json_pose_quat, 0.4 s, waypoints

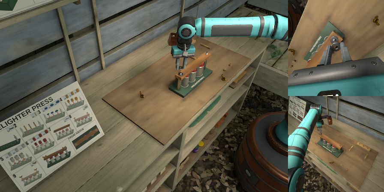R 775 232 193, 1 1 -100, 81 58 1, 26. Camera 513 1213 960, 31 -64 -70, -90 -44 0
{"arm": {"position": [0.775, 0.232, 0.193], "rotation": [0.000, 0.458, 0.889, 0.008], "gripper": 0.026}}

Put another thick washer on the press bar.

{"arm": {"position": [0.727, 0.073, 0.206], "rotation": [0.001, 0.458, 0.889, 0.006], "gripper": 0.017}}
